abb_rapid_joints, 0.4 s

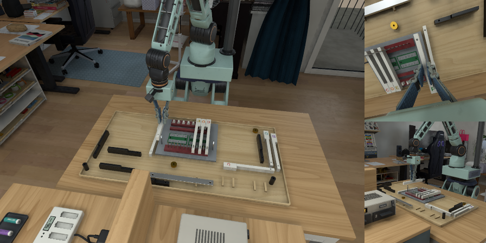R joints 20 25 2 118 -2 37 -16, 433 -131 118, 0 0 -100, -1 -100 0, 11. Torso joints 320. Base. Camera 1150 57 779, -73 -10 -68, -14 99 0
MoveAbsJ [19.6,25.3,1.9,117.5,-1.6,37.2,-16.0], vmax, fine, tool0;
g_MoveTo 10.7;
Set_torso [319.8];
Set_base [0.0,0.0,0.0];

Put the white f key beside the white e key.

MoveAbsJ [5.4,23.7,3.3,121.0,-2.4,35.4,0.1], vmax, fine, tool0;
g_MoveTo 0.0;
